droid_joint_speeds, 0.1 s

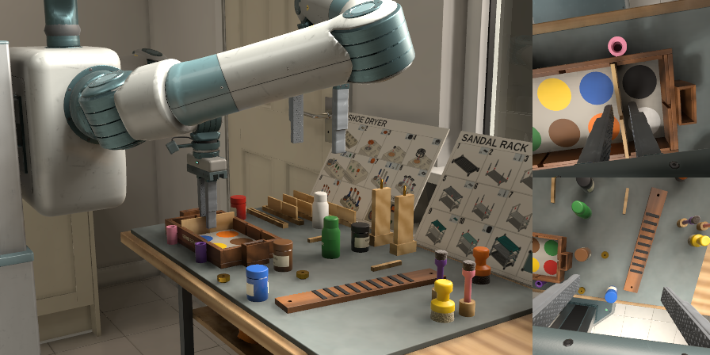R joints 112 53 -88 125 -67 98 -106, 458 -252 310, 0 0 -100, 0 -100 0, 128. L joints 94 41 -112 134 -101 74 94, 428 174 54, 0 0 -100, 0 100 0, 25. Torso joints 674. Base. Camera -323 -1366 541, 50 84 -22, 86 -52 -1

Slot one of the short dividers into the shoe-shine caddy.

[0.00, 0.00, 0.00, 0.00, 0.00, 0.00, 0.00, 0.00, -0.01, -0.01, 0.00, 0.00, 0.00, 0.00, 0.01, 0.79, 0.000, 0.000, 0.000, 0.00]
